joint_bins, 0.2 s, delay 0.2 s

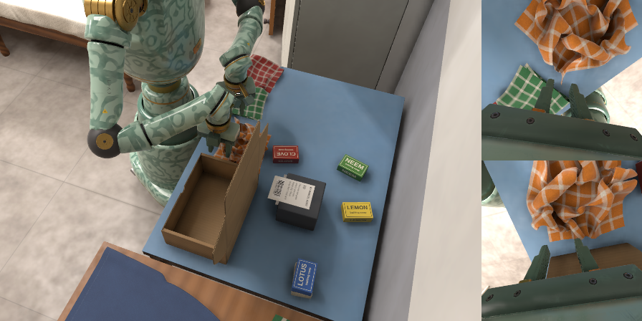R joints 15 49 -30 124 90 -124 -2, 334 -284 56, -1 -1 -100, 100 0 -1, 44. L joints 50 -11 -77 82 86 -125 70, 328 -128 59, -1 -1 -100, -84 -55 1, 28. Torso joints 348. Base. Camera 639 -946 1063, -19 53 -83, 94 34 0

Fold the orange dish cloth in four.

124 124 128 122 117 136 119 103 124 128 126 121 117 139 118 65 128 128 128 128
